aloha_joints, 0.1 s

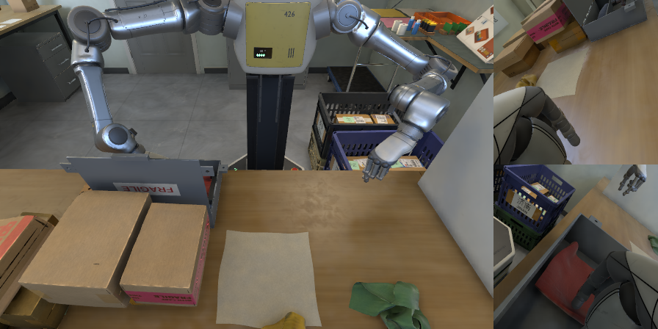R joints 68 77 -113 88 -23 42 65, 522 -364 36, 0 0 -100, 2 100 0, 22, tips 14 24 134, 17 77 136, 6 47 80, -11 44 71. L joints 20 64 -25 124 72 -62 -8, 542 295 113, 0 0 -100, -59 81 0, 18, tips 15 -27 134, 16 -75 136, 7 -47 80, -11 -44 72. Torso joints 698. Base. Camera 1099 -71 682, -72 -3 -69, -3 100 -1
[0.345, 1.118, -0.438, 2.156, 1.265, -1.090, -0.134, 0.17, 0.015, -0.027, 0.134, 0.016, -0.075, 0.136, 0.007, -0.047, 0.080, -0.011, -0.044, 0.072, 1.195, 1.339, -1.976, 1.533, -0.396, 0.725, 1.139, 0.21, 0.014, 0.024, 0.134, 0.017, 0.077, 0.136, 0.006, 0.047, 0.080, -0.011, 0.044, 0.071, 0.698, 0.000, 0.000, 0.000]

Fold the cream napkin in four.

[0.345, 1.118, -0.438, 2.156, 1.265, -1.089, -0.134, 0.18, 0.014, -0.027, 0.134, 0.016, -0.075, 0.136, 0.007, -0.047, 0.079, -0.011, -0.043, 0.072, 1.226, 1.359, -1.981, 1.555, -0.411, 0.737, 1.167, 0.21, 0.014, 0.024, 0.134, 0.016, 0.078, 0.136, 0.006, 0.047, 0.079, -0.011, 0.044, 0.072, 0.698, 0.000, 0.000, 0.000]
